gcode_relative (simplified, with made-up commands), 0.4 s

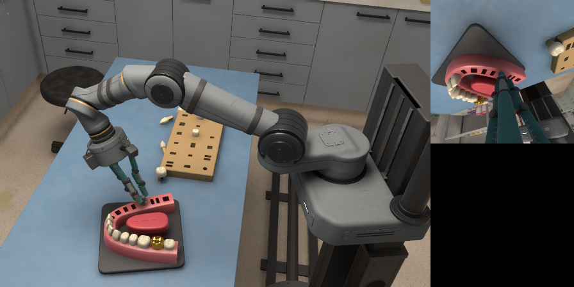R 557 -80 931, -40 22 -89, -7 -98 -21, 18. Base. Camera 505 818 1869, -13 -76 -64, -99 12 5

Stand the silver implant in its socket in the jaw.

G91 G1 X-0.1 Y-0.4 Z-3.6 A0.0 B0.0 C0.0 S0.0
